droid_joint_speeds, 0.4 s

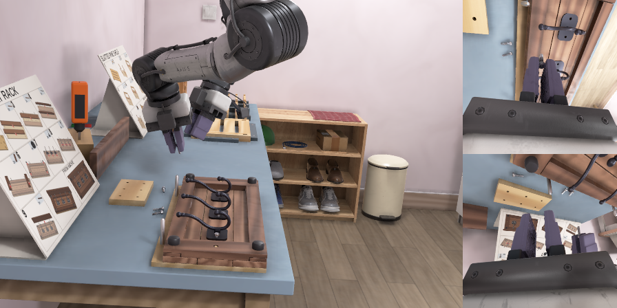R joints -31 34 -72 112 -43 -53 51, -25 -72 153, 35 29 -89, -64 76 0, 15. L joints -36 18 -43 115 7 -80 133, 9 54 152, -25 -22 -94, -97 3 25, 8. Torso joints 761. Base. Camera -96 1296 462, -1 -97 -25, -100 0 6

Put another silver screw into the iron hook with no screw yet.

[0.06, 0.19, 0.07, 0.35, 0.97, -0.81, -0.49, 0.84, -0.36, -0.15, -0.25, -0.50, -1.29, 0.57, 0.56, 1.00, -0.002, 0.000, 0.000, 0.000]
